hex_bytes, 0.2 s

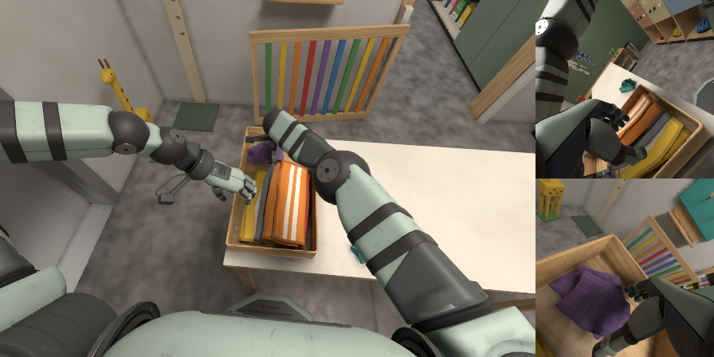R 26 648 515, -1 99 -14, 8 14 99, 81, tips 13 -11 103, 18 89 104, 3 90 105, -11 90 102. L -76 511 260, 7 100 1, -99 7 11, 46, tips 13 -10 105, 17 -69 105, 3 -69 105, -10 -69 102. Base. Head 5 58. Camera 687, 0 85 53, 100 0 0

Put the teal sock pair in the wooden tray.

7F97EF7848008008000008008008008008008008008008008008008008008008008008008006C5800800800800800800800800800800800800800800800800800
